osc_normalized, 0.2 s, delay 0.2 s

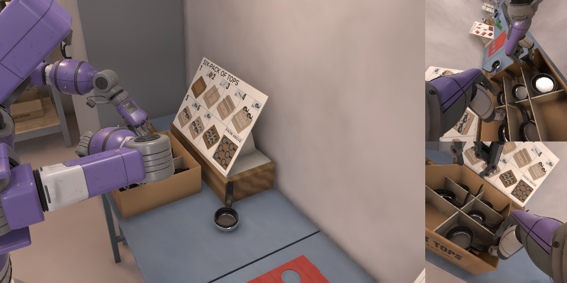R 381 112 107, 0 0 -100, 100 1 0, 7, tips 16 31 124, 17 62 125, 6 45 62, -10 43 56. L 463 260 189, 23 9 -97, -36 93 0, 23, tips 15 -20 124, 15 -73 125, 7 -43 74, -10 -40 66. Base. Camera 163 -808 859, 41 74 -54, 88 -48 0

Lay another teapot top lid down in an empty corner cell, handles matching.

[-0.002, 0.007, -0.001, 0.000, 0.000, 0.000, 1.00, 0.000, 0.000, 0.000, 0.000, 0.000, 0.000, 0.000, 0.000, 0.000, 0.000, 0.000, 0.000, 0.000, 0.000, 0.000, 0.000, 0.000, 0.000, 0.52, 0.000, 0.000, 0.000, 0.000, 0.000, 0.000, 0.000, 0.000, 0.000, 0.000, 0.000, 0.000, 0.000, 0.000, 0.000]
